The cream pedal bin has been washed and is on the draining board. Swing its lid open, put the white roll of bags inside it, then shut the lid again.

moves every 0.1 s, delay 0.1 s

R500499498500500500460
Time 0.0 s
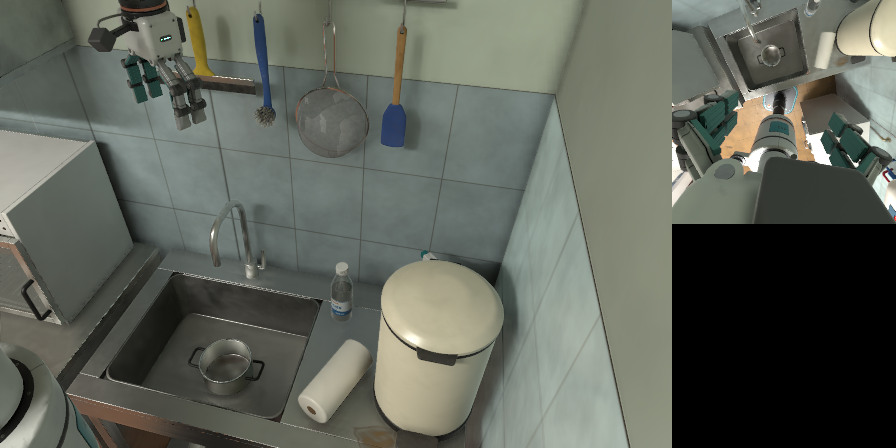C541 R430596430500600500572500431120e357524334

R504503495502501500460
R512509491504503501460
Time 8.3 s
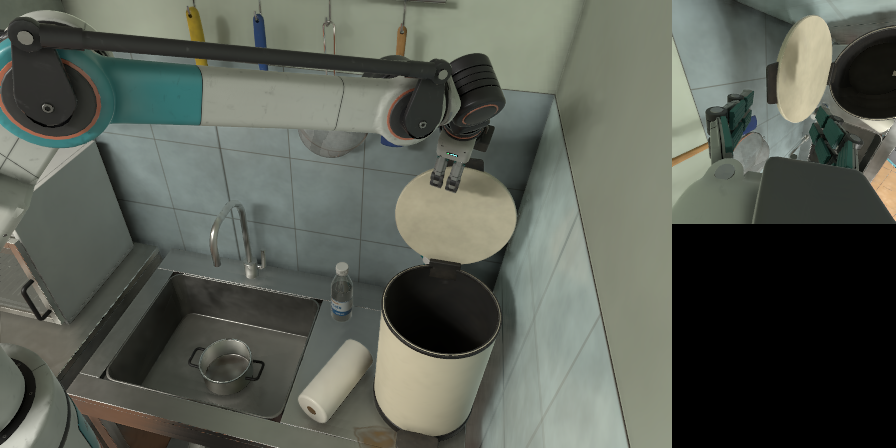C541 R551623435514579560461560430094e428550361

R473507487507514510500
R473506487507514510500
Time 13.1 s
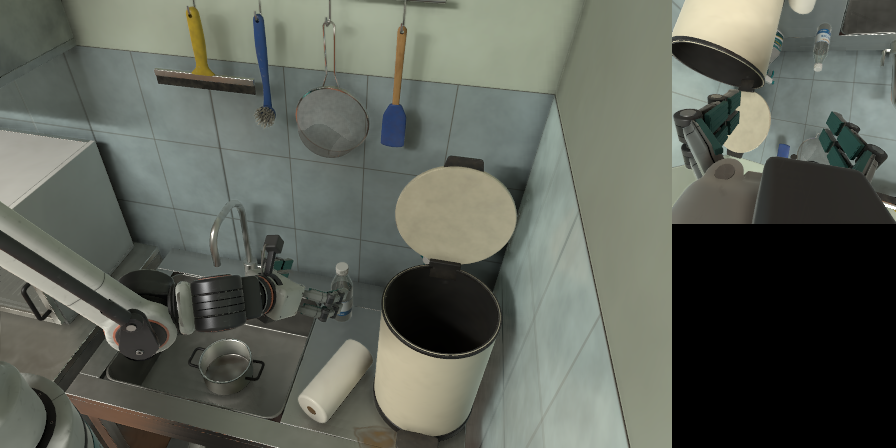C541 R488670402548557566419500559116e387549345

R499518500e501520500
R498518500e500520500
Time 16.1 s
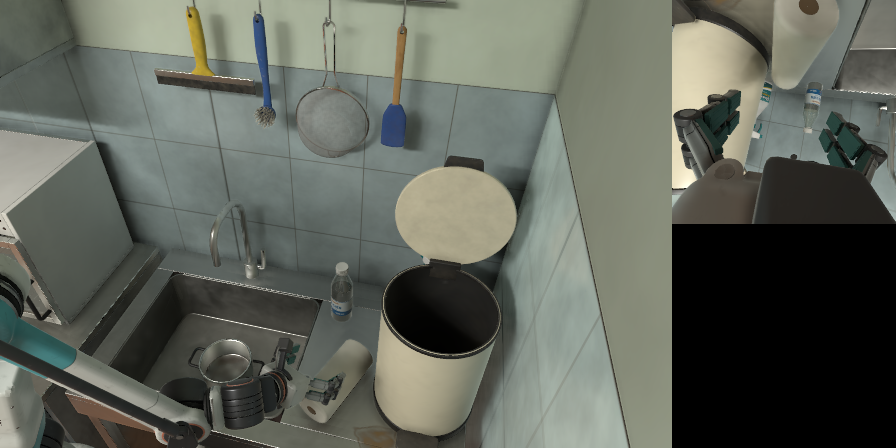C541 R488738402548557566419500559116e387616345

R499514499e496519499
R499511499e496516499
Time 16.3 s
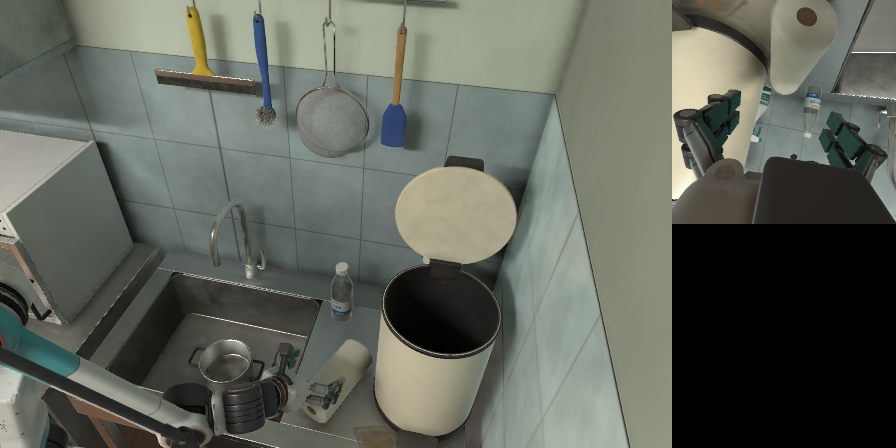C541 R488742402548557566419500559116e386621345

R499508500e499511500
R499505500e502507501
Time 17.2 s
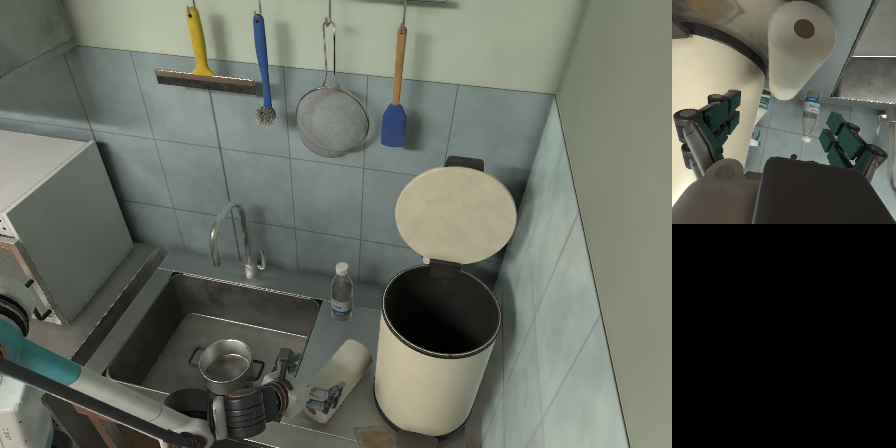C541 R488745402548557566419500559116e385626345

R500516500e501517500
R499515499e500517500
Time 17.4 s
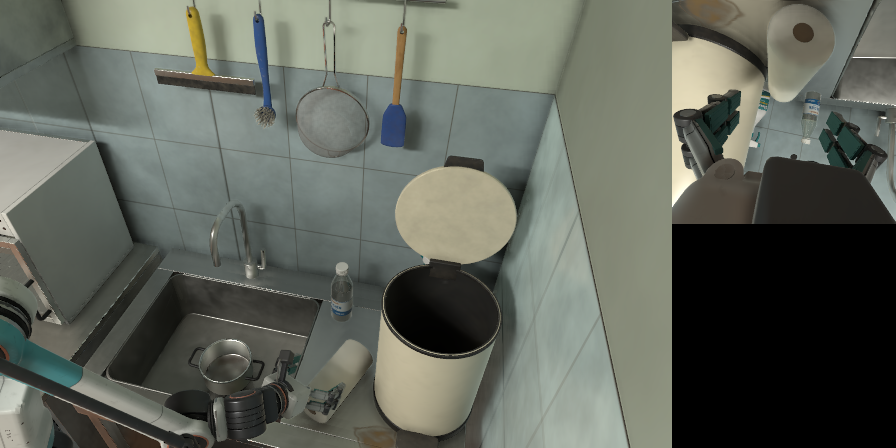C541 R488748402548557566419500559116e385628345

R499508499e499511500
hold
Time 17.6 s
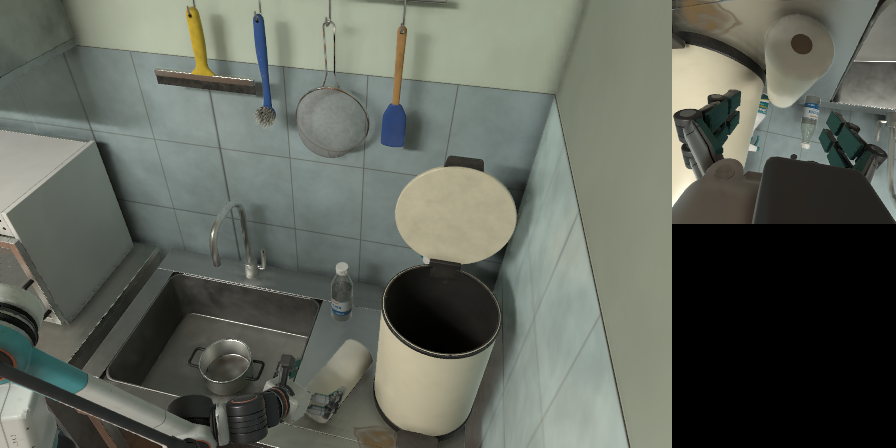C541 R488752402548557566419500559116e385632345

hold
hold
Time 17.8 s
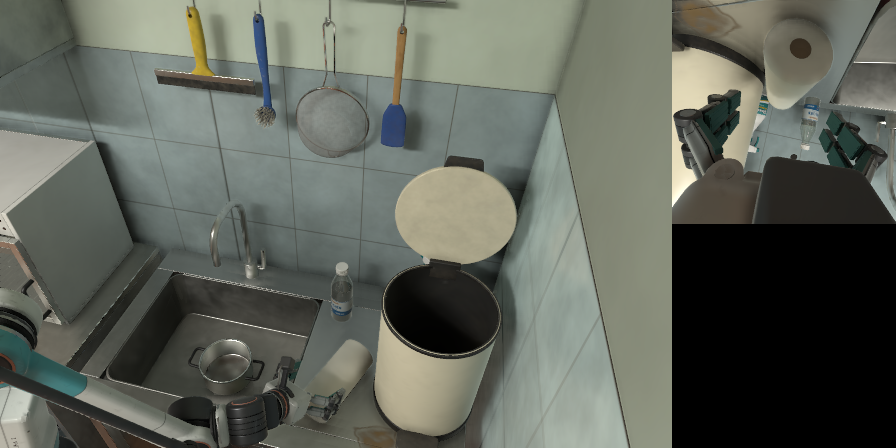C541 R488752402548557566419500559116e385633344

hold
hold
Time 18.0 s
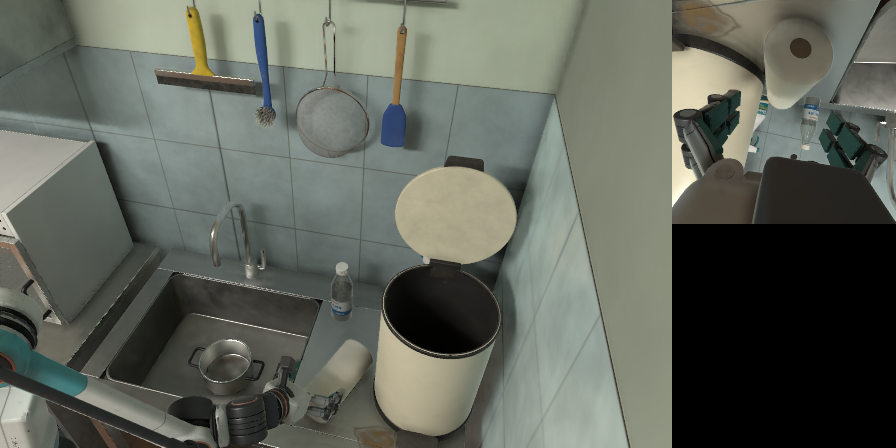C541 R488752402548557566419500559116e385633345

R499507500
R499516500
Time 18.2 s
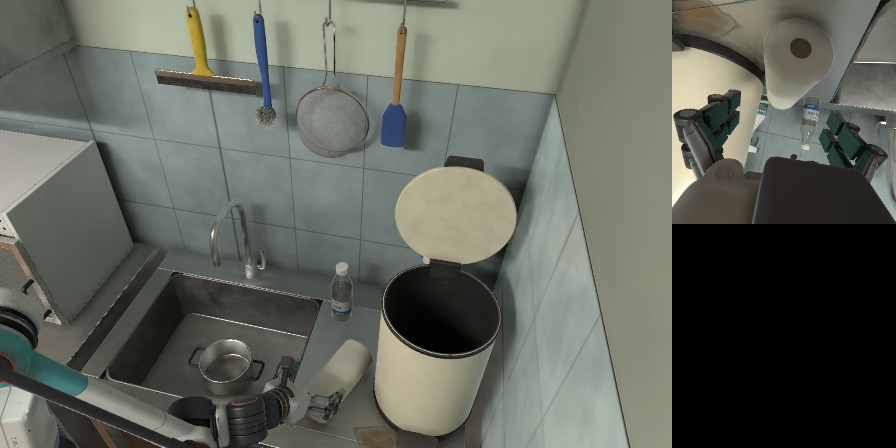C541 R488752402548557566419500559116e385633345

R499523500
R499527500
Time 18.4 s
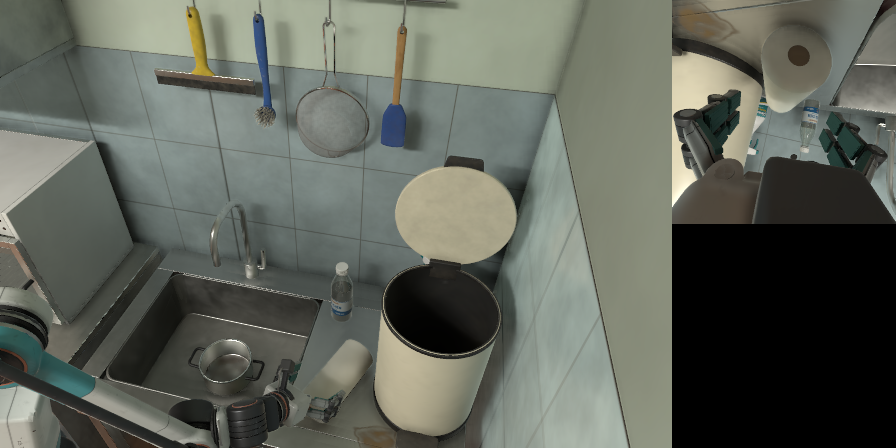C541 R488756402549557566419500559116e389634346

R499528500
R498527499
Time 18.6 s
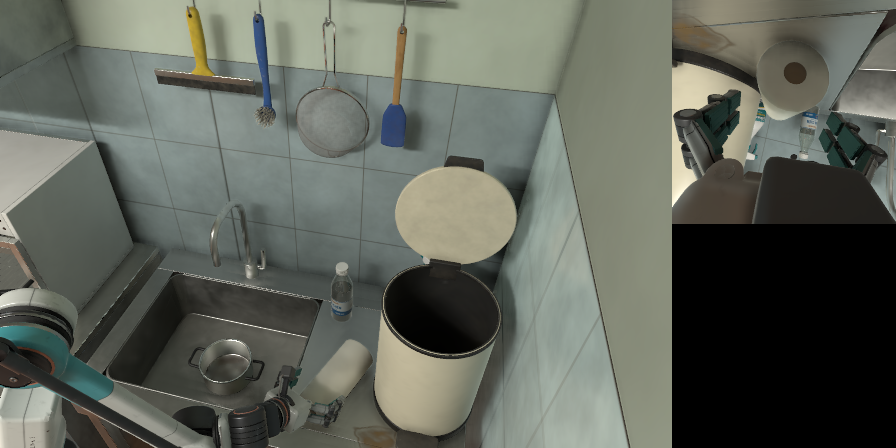C541 R488762402549557566419501559116e397637347

R498521499
R499515500
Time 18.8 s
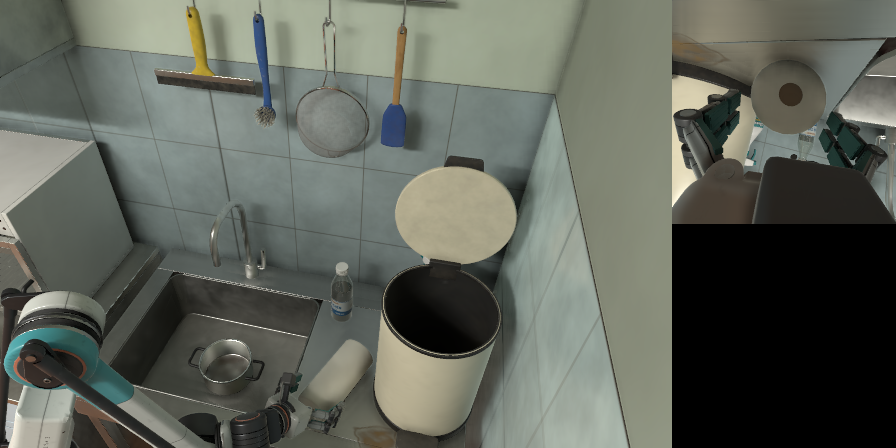C541 R488769402549557566419501559116e405641349

R499507500
hold
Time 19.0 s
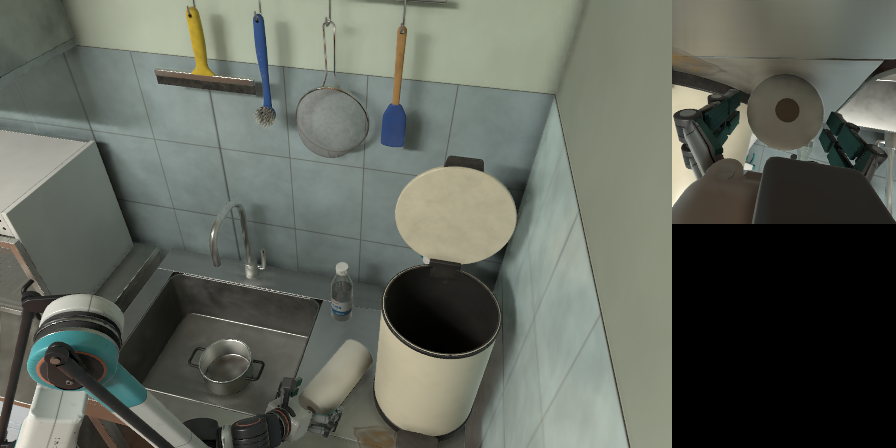C541 R488772402549557566419500559116e410643350

hold
R499499500500500500467
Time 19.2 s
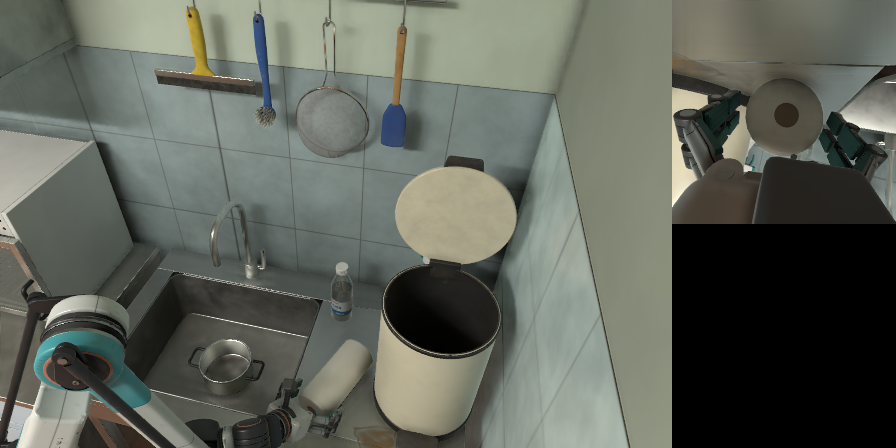C541 R488773402548557566419500559116e410643350

R499499500
hold
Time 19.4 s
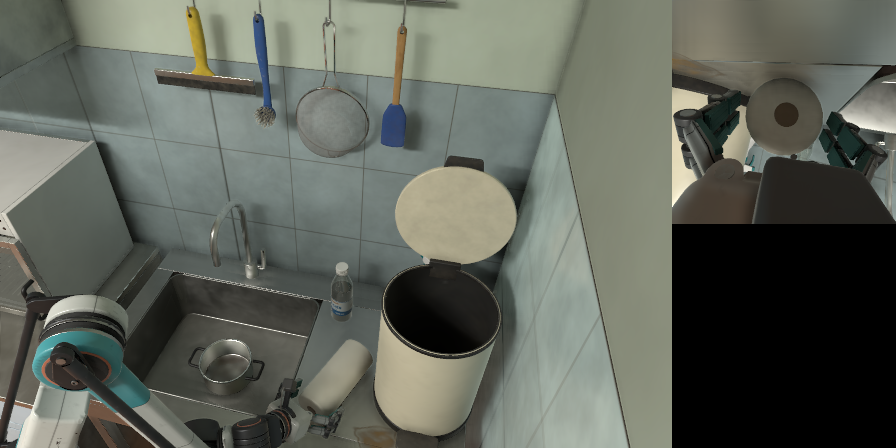C541 R488773402548557566419500559116e410643350

hold
hold
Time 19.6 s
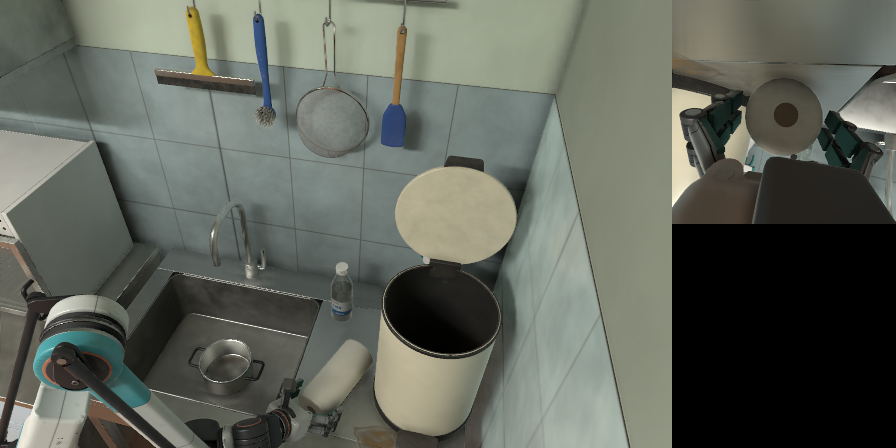C541 R488773402548557566419500559104e410643350

hold
hold
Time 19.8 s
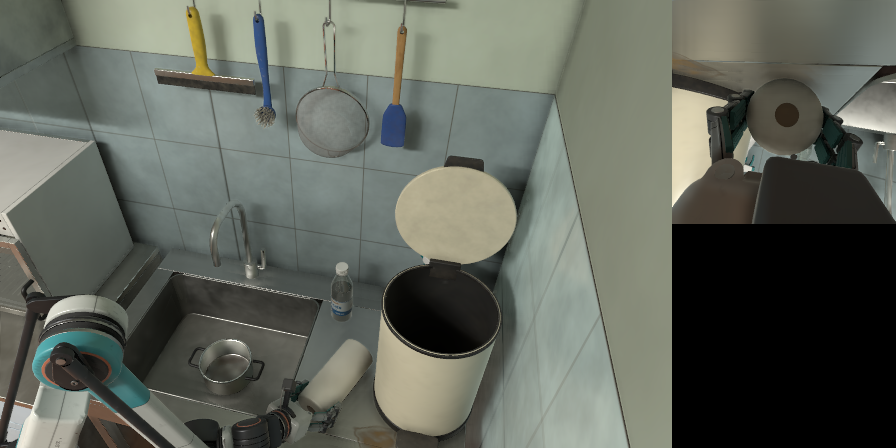C541 R488773402548557566419500559089e410643350

hold
R501492502497500503500
R502485504494500505500
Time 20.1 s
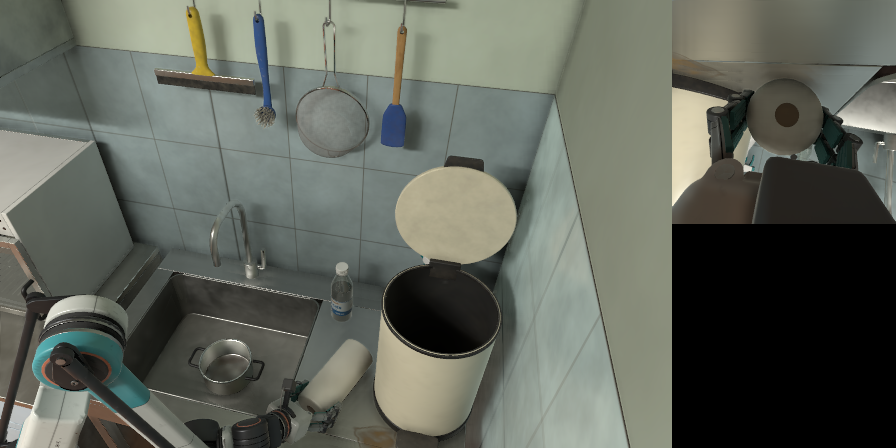C541 R488773402548558566419500559089e410643350

R503477505490500507500
R504472507488499509500
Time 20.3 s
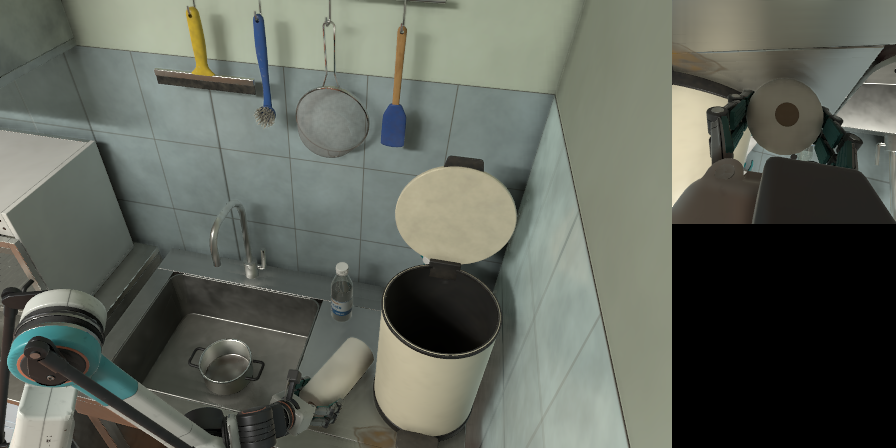C541 R489769403544565561419500559089e403640350

R504469507487498509500
R505470507486498509500
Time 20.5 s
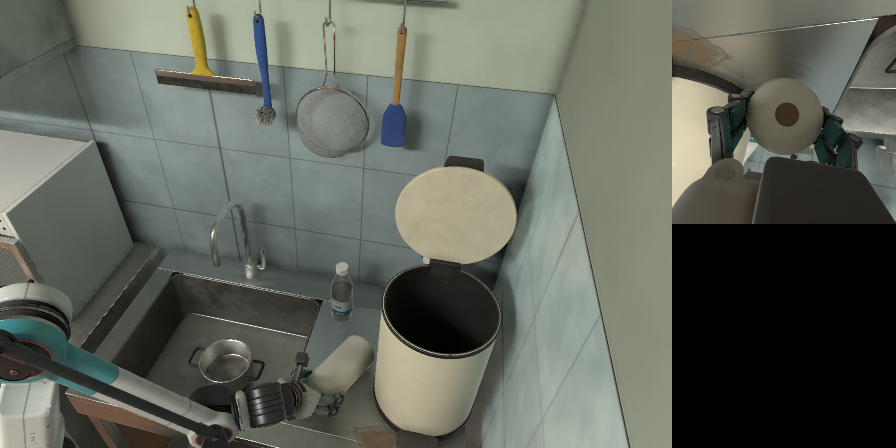C541 R490763405537575554418499558089e393636349

R506473508486497509500
R506476508486495509500
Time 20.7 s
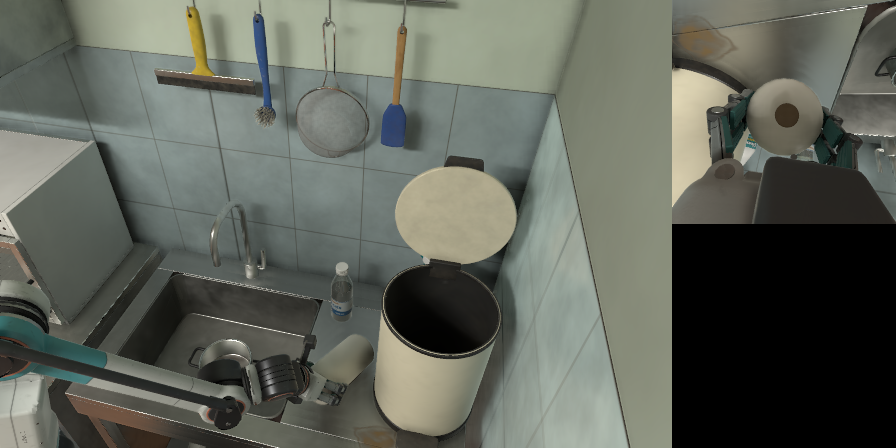C541 R491757406531584545417500556089e386634348

R505477507487493508500
R505479507487492508500
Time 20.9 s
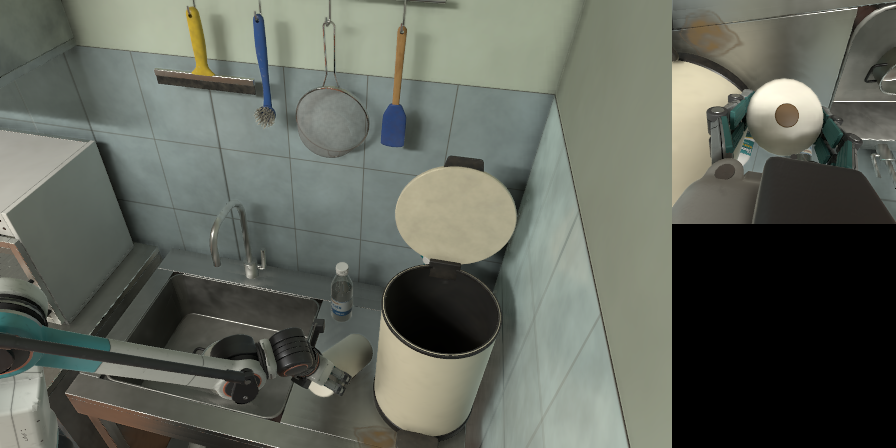C541 R493752408522591536415500553089e386634349

R505481507486492507500
R506483508486491506500
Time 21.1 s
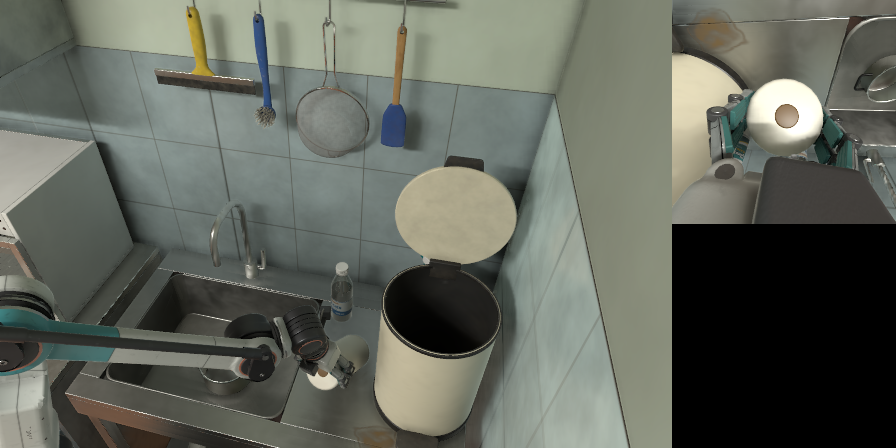C541 R494748410514595526412500547089e387634351

R505484507487490506500
R505482507487489505500
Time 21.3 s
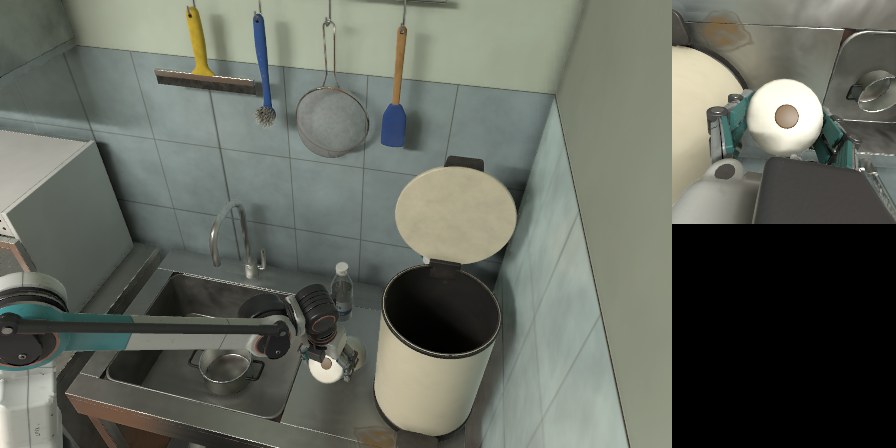C541 R495745412508598516408501540089e391636353

R503470505488488503500
R500456503489486501500
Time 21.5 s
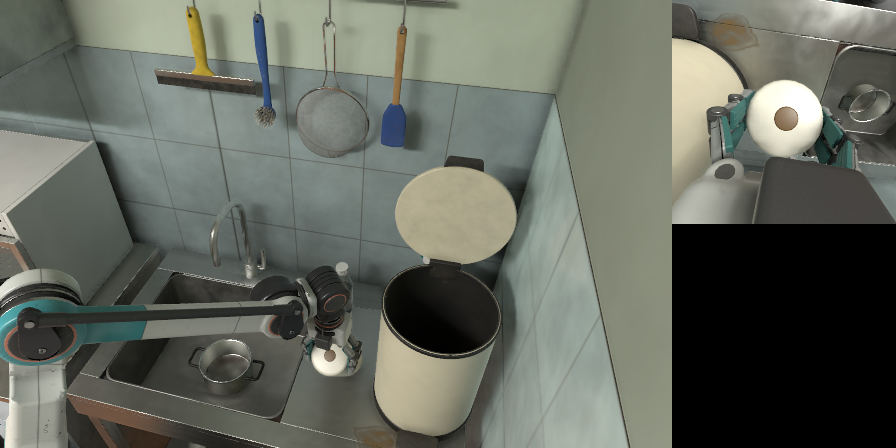C541 R497740413503600506405501532089e394637356

R498447501490485499500
R499444501491485498500
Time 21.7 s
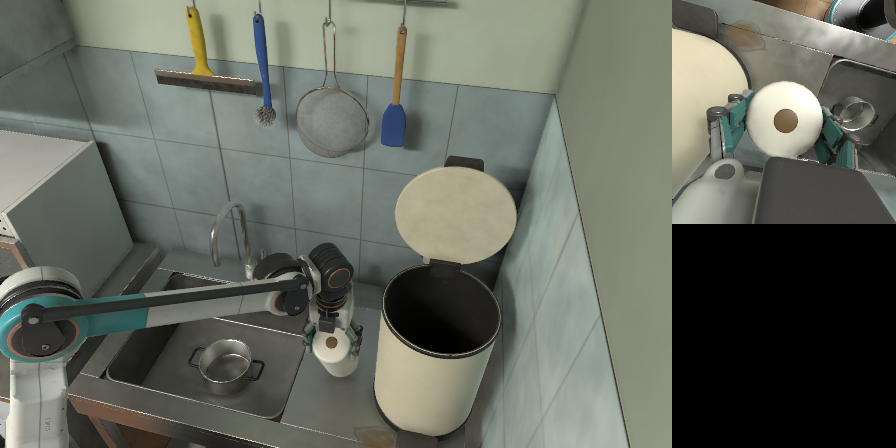C541 R497730414502600497402502521089e394637358

R499444501491485498500
R499444501491485499500
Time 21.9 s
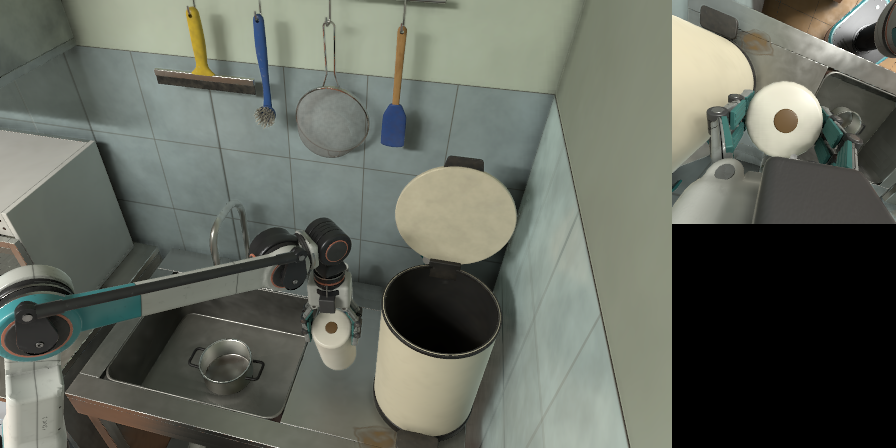C541 R497717414504599490400505509089e392637358

R498444501491485499500
R498444500491484499500
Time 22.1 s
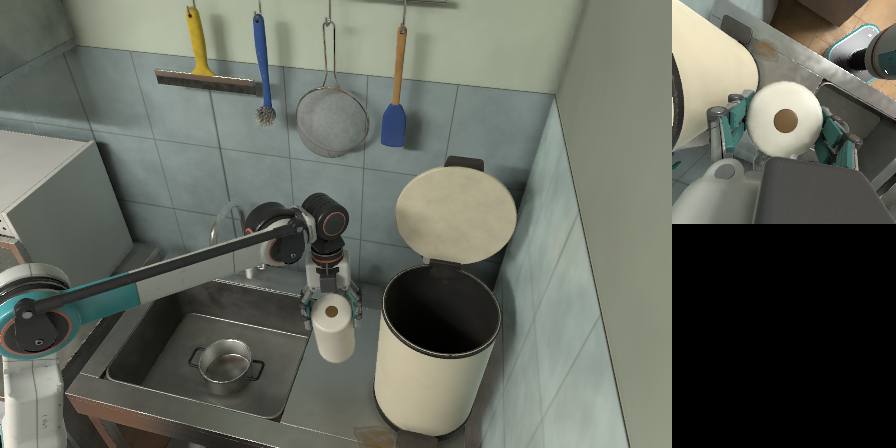C541 R497705414506598483400505496089e391636358

R498443500491484498500
R499443500491485498500
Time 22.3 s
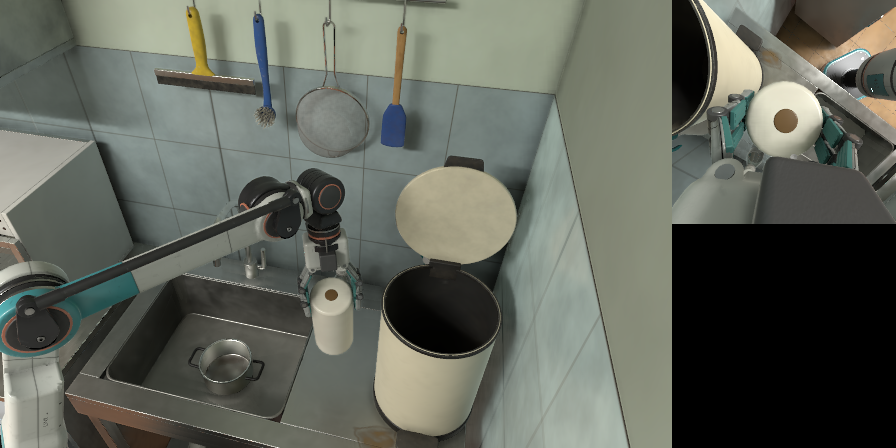C541 R496693414509597477402505483089e390636359

R499444501490485499500
R499445501490485499500
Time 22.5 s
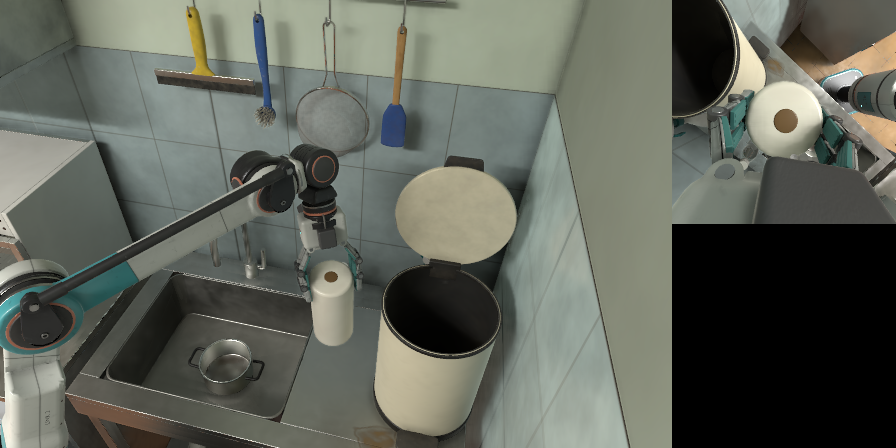C541 R496680415514595471404505471089e390637361

R499447500491485498500
R498450499492486498500
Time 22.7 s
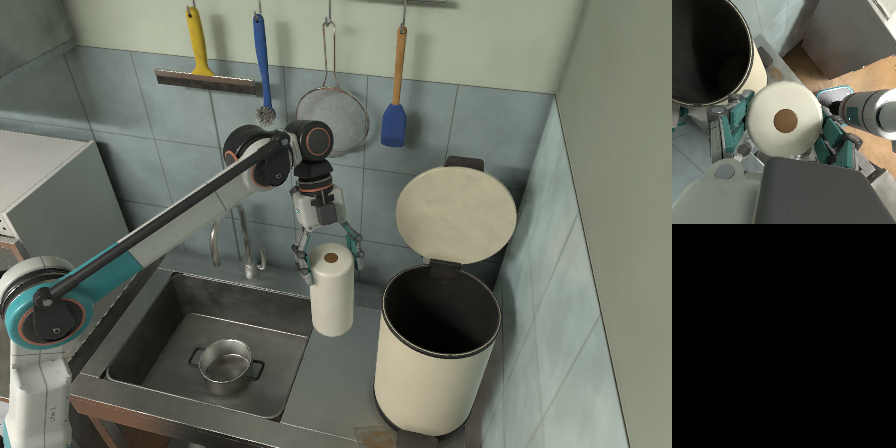C541 R496668415518592466408503460089e392638363

R499460499493490499500
R499473500495493499500
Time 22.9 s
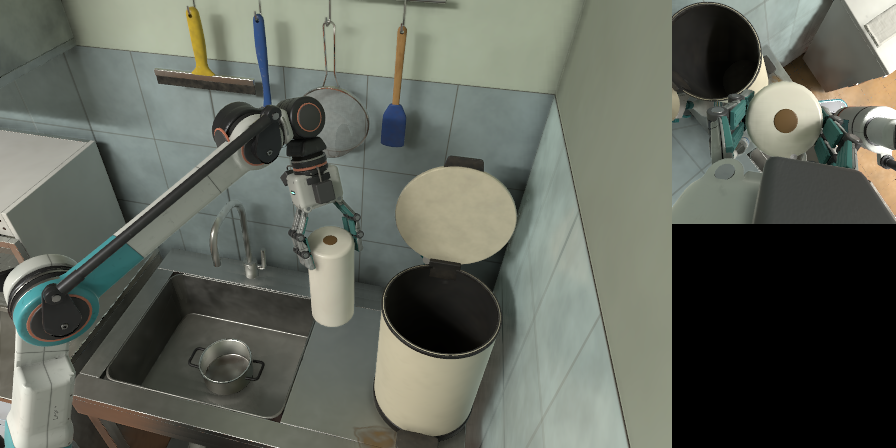C541 R496658415523590462413501451089e393639366

R500487499
hold
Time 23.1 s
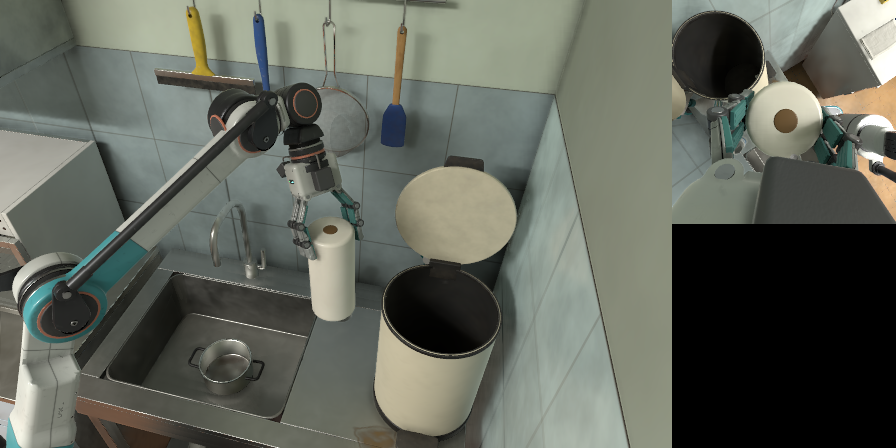C541 R496654415525589461415500447089e395640368

hold
hold
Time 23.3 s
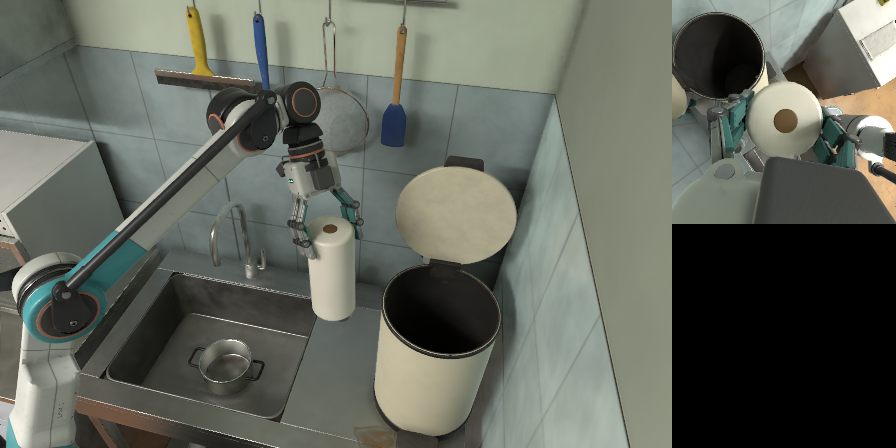C541 R496653415525589461415500447089e395640368

R499497500
hold
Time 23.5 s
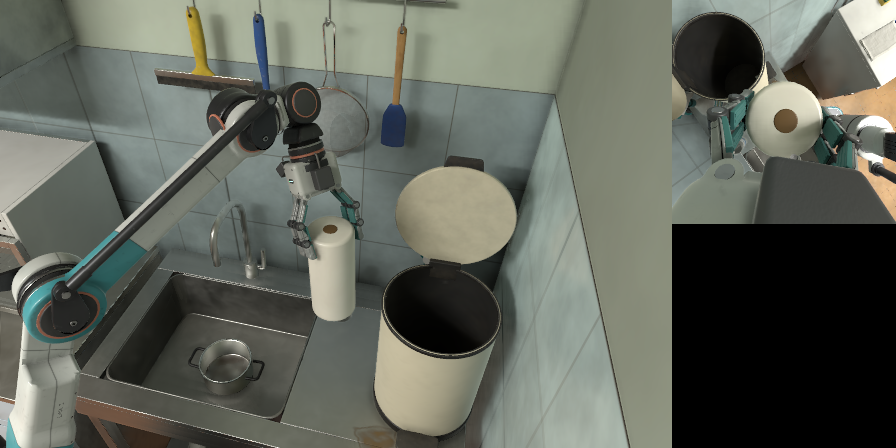C541 R496653415525589461415500447089e395640368

R499495499499498500500
R499492499499494499500
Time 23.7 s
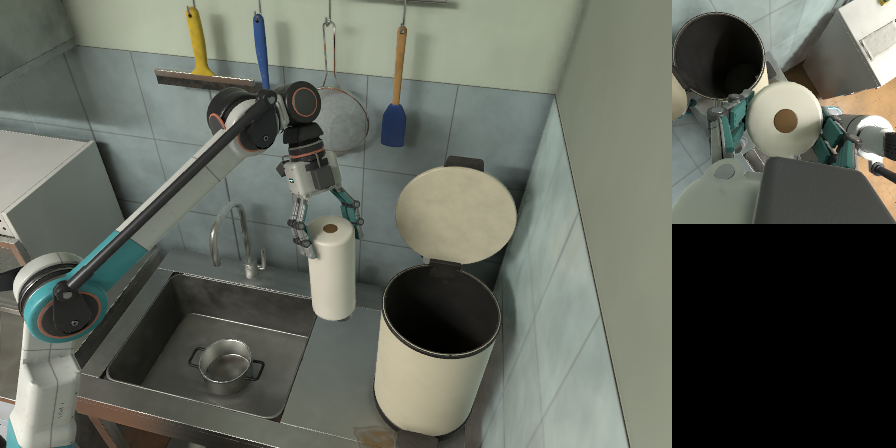C541 R496653415525588461415500447089e395640368

R499487500499490497500
R500483500498486497500
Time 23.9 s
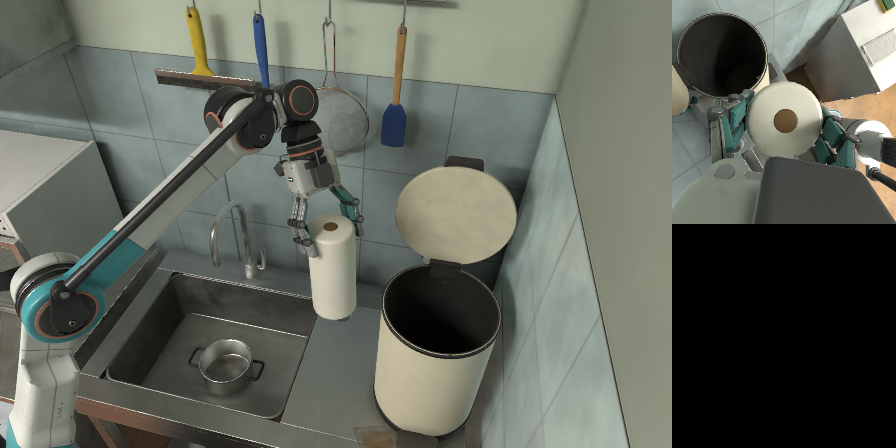C541 R497652415528588461419500442089e394640368

R505483499498483497500
R515485498498482496500
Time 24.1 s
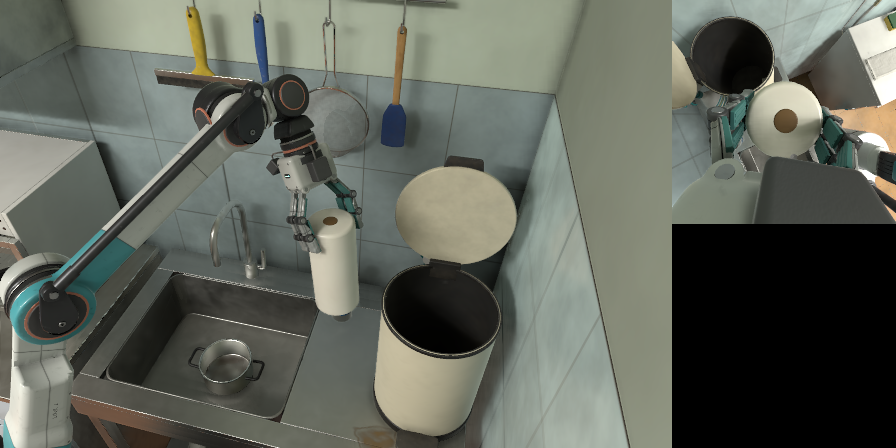C541 R497648416535587464426501432089e392639366

R529488496498482496500
R542492495497482496500
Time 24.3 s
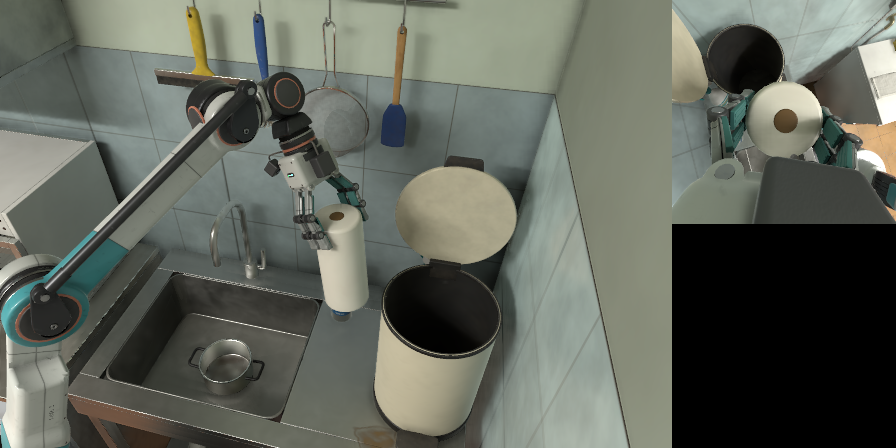C541 R501645415542585468437502423089e390638364

R551496493497482496500
R553497493498482496500
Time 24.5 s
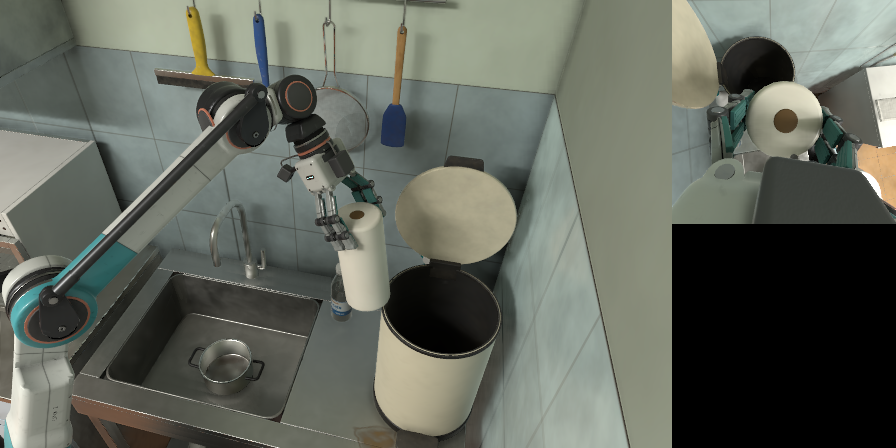C541 R512645414548583473448502414089e393639365

R553500493498483497500
R551507494498484498500
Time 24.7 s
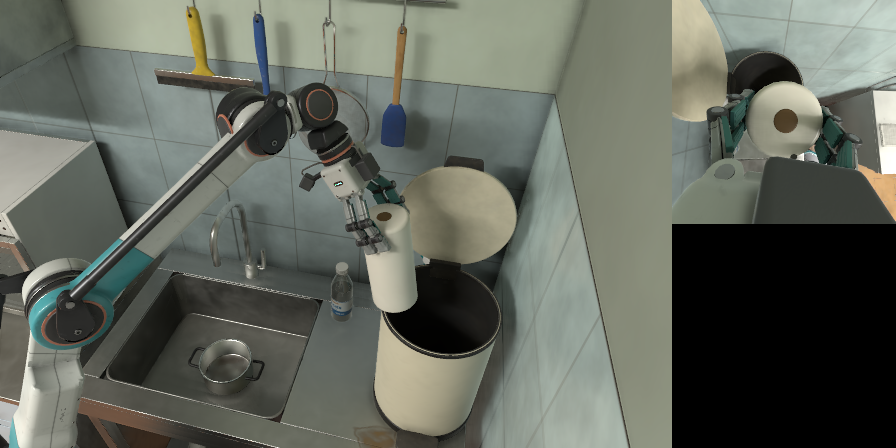C541 R524645413554582479461502408089e399641365

R548518495499487499500
R541528496500492501500
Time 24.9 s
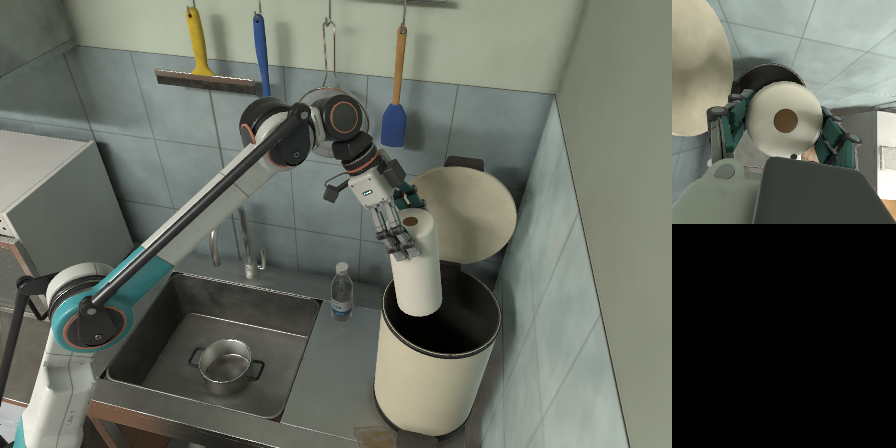C541 R536648412556581484472501404089e405644366

R534537497501496504500
R528543498501498505500
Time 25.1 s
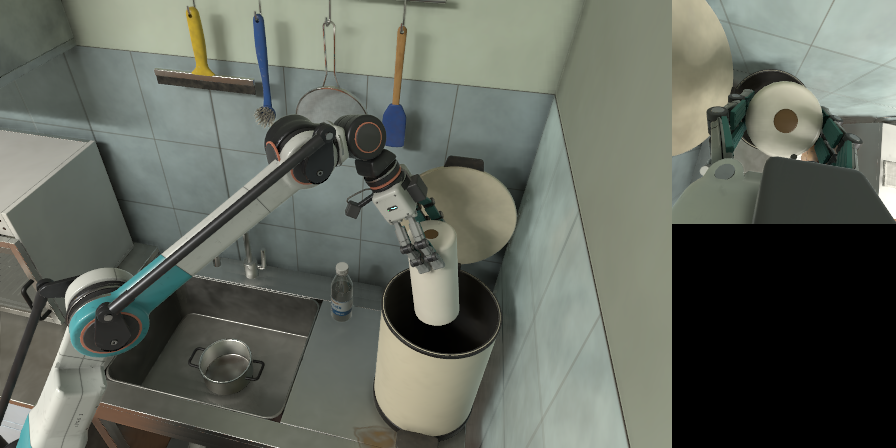C541 R545655412555582487477501403089e411647367

R525545498501500506500
R523544498501500506500
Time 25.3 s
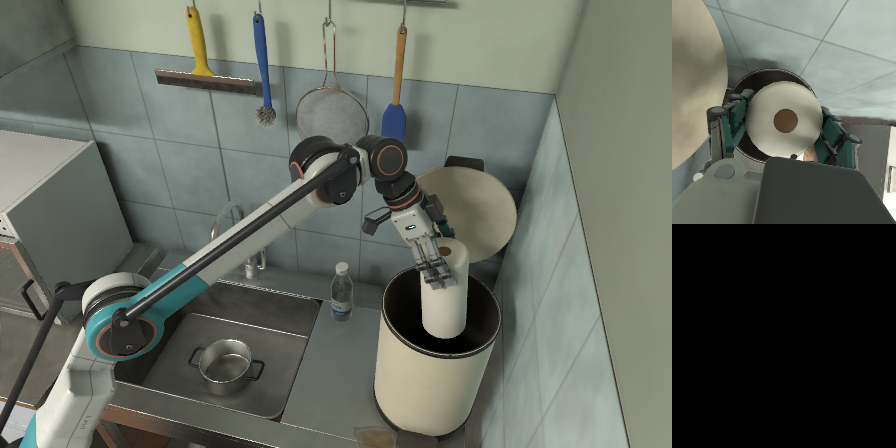C541 R551666411552585489478500402089e415650367

R523544499502500506500
R522545499502500506500
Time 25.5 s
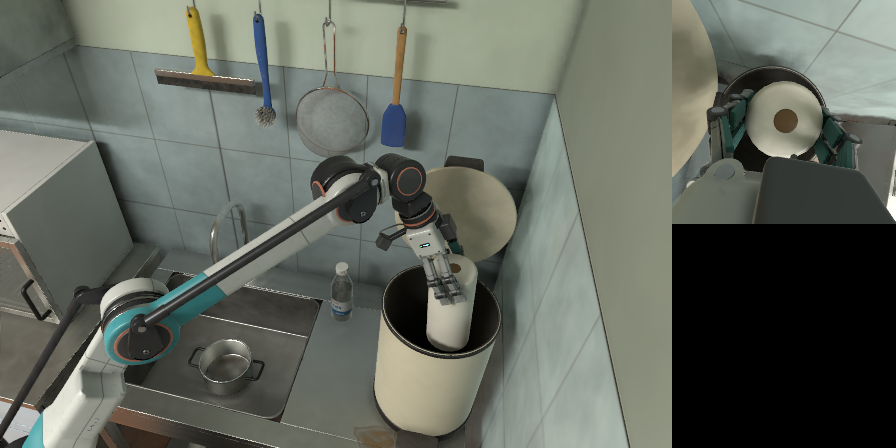C541 R557677411547587490478500402089e421654368

R519546499501500505500
R515547500501500504500
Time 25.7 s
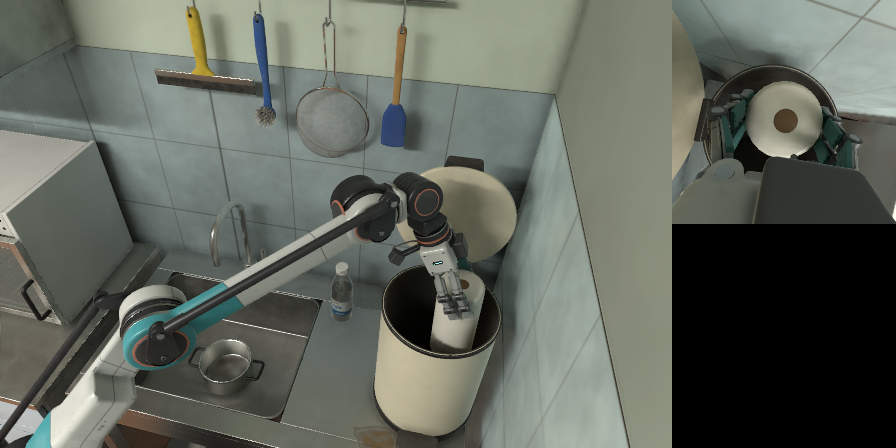C541 R562688411543590491478501402089e426659369

R508548500501500503500
R503549499
